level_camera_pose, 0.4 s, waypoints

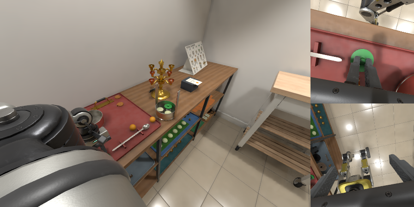R 348 58 32, 0 100 0, 71 0 -71, 110. L -225 484 245, 18 97 -18, -71 0 -70, 12. Base. Head 45 38. Camera 1312, 0 62 79, 100 0 0
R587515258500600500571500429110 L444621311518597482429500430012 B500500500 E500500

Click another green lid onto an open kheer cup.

L447615315519597483435500424007
